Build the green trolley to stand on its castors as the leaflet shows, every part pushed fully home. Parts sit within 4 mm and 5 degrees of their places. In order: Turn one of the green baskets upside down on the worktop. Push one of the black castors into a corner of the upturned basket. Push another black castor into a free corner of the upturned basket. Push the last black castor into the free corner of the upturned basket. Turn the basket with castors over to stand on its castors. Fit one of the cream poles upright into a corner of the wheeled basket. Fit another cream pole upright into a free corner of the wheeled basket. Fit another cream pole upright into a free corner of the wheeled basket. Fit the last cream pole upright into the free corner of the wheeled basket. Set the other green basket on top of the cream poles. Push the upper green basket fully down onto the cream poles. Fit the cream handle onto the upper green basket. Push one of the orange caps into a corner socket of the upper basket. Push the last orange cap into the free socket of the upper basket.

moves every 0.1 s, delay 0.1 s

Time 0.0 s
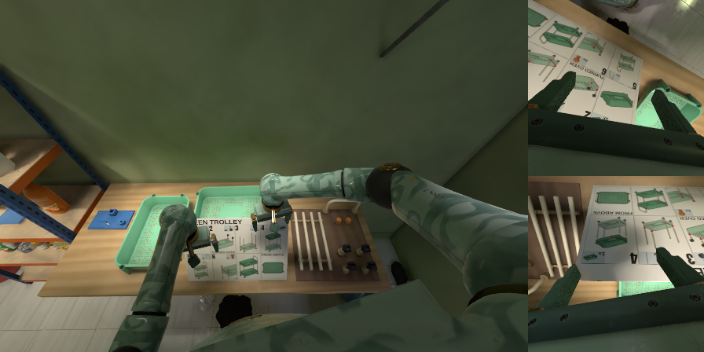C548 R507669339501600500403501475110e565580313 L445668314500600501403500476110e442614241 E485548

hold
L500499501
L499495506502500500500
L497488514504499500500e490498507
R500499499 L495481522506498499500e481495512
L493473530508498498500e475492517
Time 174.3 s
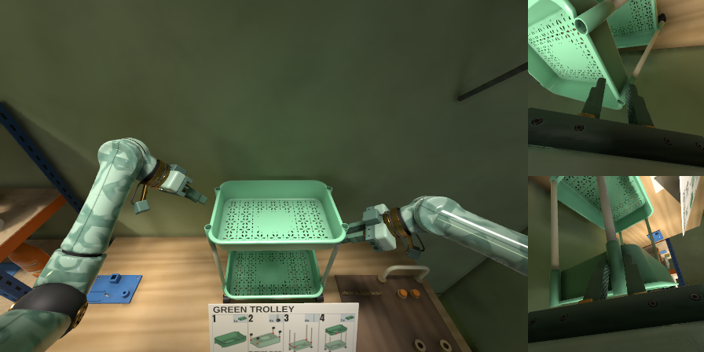C538 R555622334436571527460499408023e627571258 L454603353554580524425533557030e410597280 E500538

L493501498518514490500e509519482
L495506498519514491500e512517483
L498513497519514491500e516517483
L501520497518514490500e519516485
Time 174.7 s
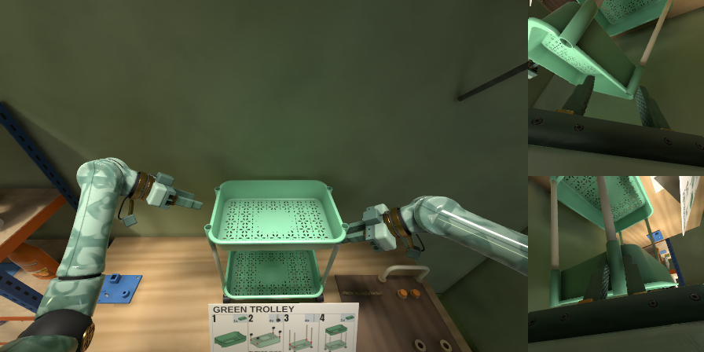C538 R555622334436571527460499408023e627571258 L452605352571563531444524579060e414605273 E500538

L503523497518514490500e520514488
L503525497519514491500
L503524497518513492500
L502522497516512492500
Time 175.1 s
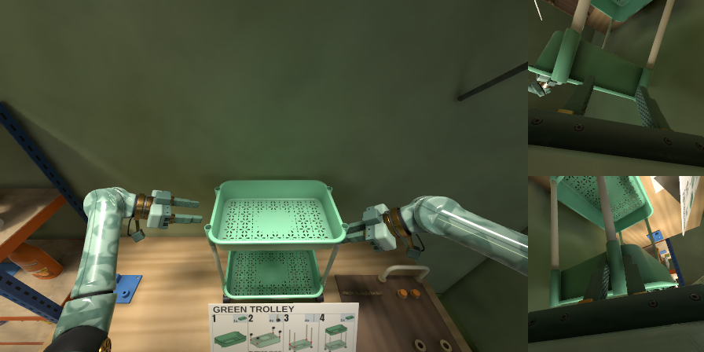C538 R555622334436571527460499408023e627571258 L453616351587541528467505594060e423611267 E500538

L501518497513509493500
L501514497510507495500
L501508498506504498500
hold
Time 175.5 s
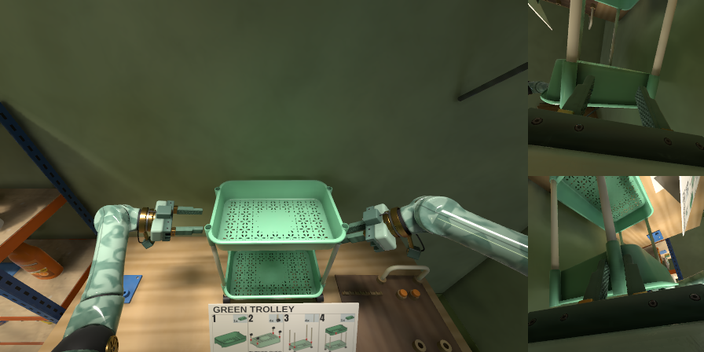C538 R555622334436571527460499408023e627571258 L453622350592530523478493597060e425611268 E500538

hold
hold
R500499500500500500500
R500499500499500501500
R500499500498500501500
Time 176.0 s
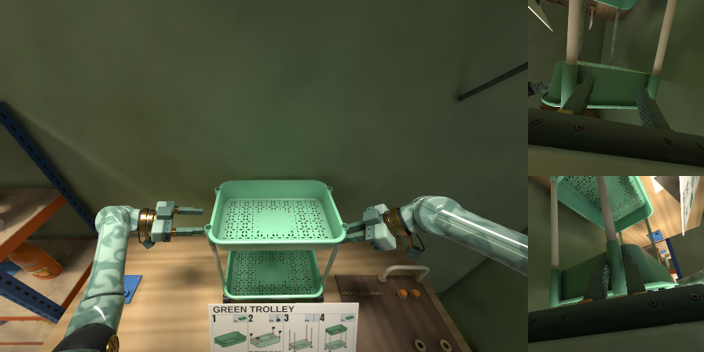C538 R555622334436571527460499408023e627571258 L453622350592530524478492597060e425611268 E500538

hold
R500499500499500501500
hold
hold
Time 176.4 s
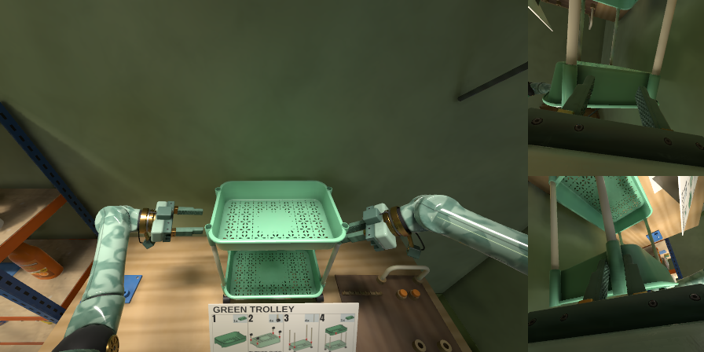C538 R555621334435572526460497408023e627571258 L453622350592530524478492597060e425611268 E500538

hold
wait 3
R499500499499501501500
L500500499
hold
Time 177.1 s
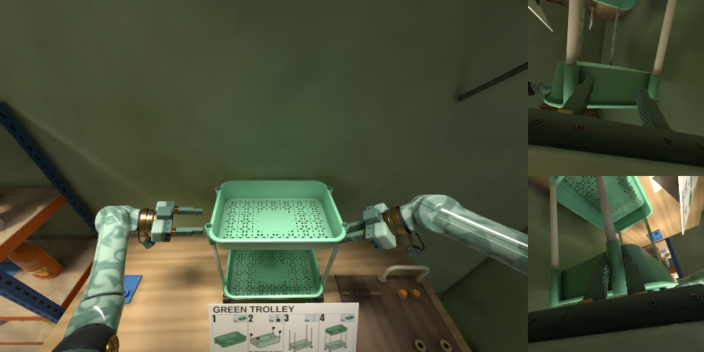C538 R555621334435572526460497409023e627571259 L453622350592530524478492597060e425611268 E500538

hold
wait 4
L501495490498501501484
L503491479496501503500
L505489473496501504500e496509479
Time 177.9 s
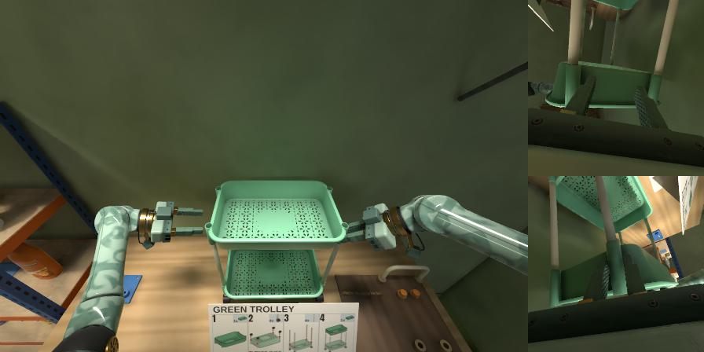C538 R555621334435572526460497409023e627571258 L453622348592531523478493597043e424611266 E500538

L505489472496501504500e495508480
R500499499500499501500 L507491474496502504500e493506482
L510493478496502504500e494505485
L512498487497501502500e502503492
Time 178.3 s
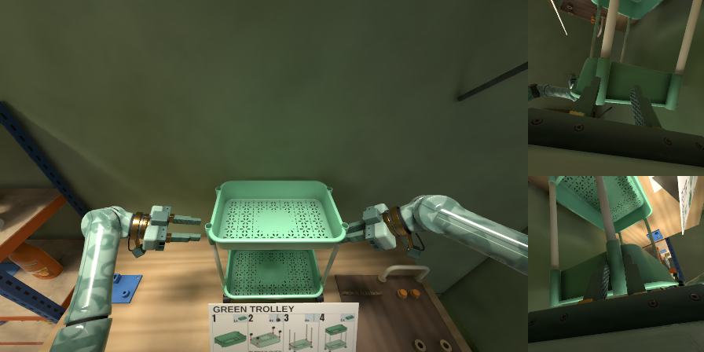C538 R555622334435572526460497408023e627571259 L456618337590539520479498598044e422615258 E500538

L514503496
L515506501
L514506503
L508503502
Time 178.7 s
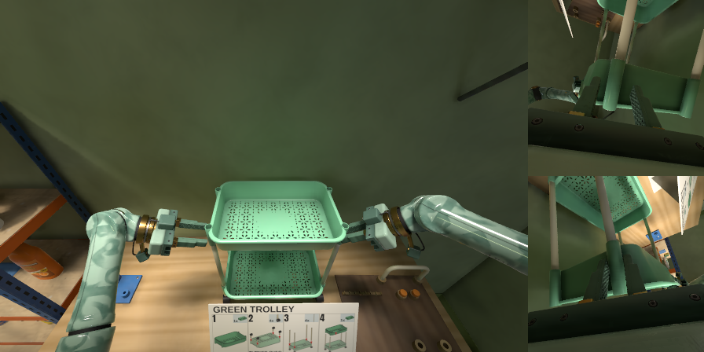C538 R555622334435571526460497408023e627571258 L462619334589541518480500598044e426617256 E500538

L503501500
L500500499
hold
hold
hold
